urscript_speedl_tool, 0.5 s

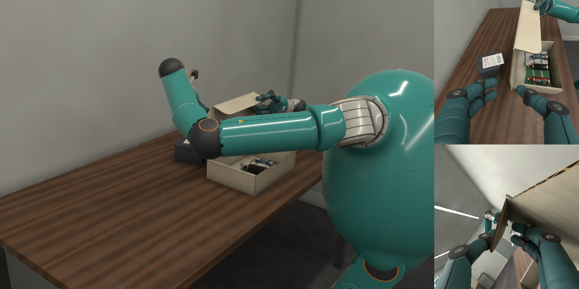R 161 460 1562, -81 -24 -54, -48 80 36, 20, tips 0 -22 146, 12 16 147, -12 14 146. L -57 433 1339, 25 71 66, 86 14 -48, 31, tips 0 25 146, 12 -23 146, -12 -23 146. Base. Camera 704, 1 38 93, 100 -3 0

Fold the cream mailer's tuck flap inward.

speedl(in_tool([0.000, 0.000, 0.000, 0.00, 0.00, 0.00]), a=5) # right
rq_move(199) # right
set_thumb([0.000, 0.002, -0.002]) # right
set_index([0.000, -0.010, -0.003]) # right
set_middle([0.000, -0.010, -0.002]) # right
speedl(in_tool([0.000, 0.000, 0.000, 0.00, 0.00, 0.00]), a=5) # left
rq_move(191) # left
set_thumb([0.000, 0.000, 0.000]) # left
set_index([0.000, 0.000, 0.000]) # left
set_middle([0.000, 0.000, 0.000]) # left
set_base([0.000, 0.000, 0.000])
